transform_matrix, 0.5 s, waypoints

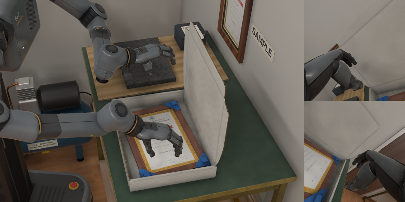R 604 -293 1014, 24 -4 -97, 95 22 22, 60, tips 17 10 124, 27 86 125, 6 87 125, -16 84 121. L 581 48 1074, 50 29 -82, -69 -43 -58, 58, tips 17 -11 124, 27 -82 125, 6 -88 125, -16 -86 121. Camera 650 -1255 2077, -6 74 -67, 100 9 0
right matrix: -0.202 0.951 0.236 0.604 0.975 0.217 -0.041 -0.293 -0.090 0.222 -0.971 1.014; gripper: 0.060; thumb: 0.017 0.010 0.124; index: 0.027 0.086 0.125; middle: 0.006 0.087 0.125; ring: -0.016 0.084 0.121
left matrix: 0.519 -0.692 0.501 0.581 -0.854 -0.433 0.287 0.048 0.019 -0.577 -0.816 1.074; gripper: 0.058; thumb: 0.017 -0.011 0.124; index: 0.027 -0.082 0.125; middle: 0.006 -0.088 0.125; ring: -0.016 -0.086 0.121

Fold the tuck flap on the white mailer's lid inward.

right matrix: -0.222 0.922 0.316 0.653 0.942 0.118 0.315 -0.296 0.254 0.368 -0.895 1.041; gripper: 0.050; thumb: 0.017 0.012 0.124; index: 0.026 0.079 0.125; middle: 0.006 0.079 0.125; ring: -0.016 0.080 0.121
left matrix: 0.362 -0.579 0.730 0.629 -0.930 -0.278 0.241 0.029 0.063 -0.767 -0.639 1.181; gripper: 0.044; thumb: 0.017 -0.016 0.123; index: 0.027 -0.077 0.124; middle: 0.006 -0.080 0.124; ring: -0.016 -0.079 0.121
